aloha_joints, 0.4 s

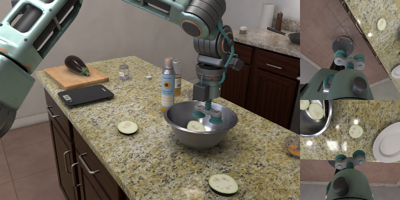R joints 134 10 -72 98 -56 -39 -3, 391 -599 206, 0 0 -100, -36 -93 0, 40. L joints 152 -8 57 82 53 -66 5, 456 -53 363, 0 0 -100, 0 -100 0, 40. Torso joints 727. Camera -265 -697 540, 86 32 -40, 35 -94 0
[2.658, -0.144, 0.993, 1.438, 0.924, -1.158, 0.083, 1.00, 2.338, 0.176, -1.253, 1.719, -0.969, -0.676, -0.051, 1.00, 0.727]

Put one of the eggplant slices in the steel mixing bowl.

[2.658, -0.145, 0.992, 1.436, 0.924, -1.160, 0.082, 1.00, 2.192, 0.329, -1.121, 1.625, -0.857, -0.550, 0.074, 1.00, 0.727]
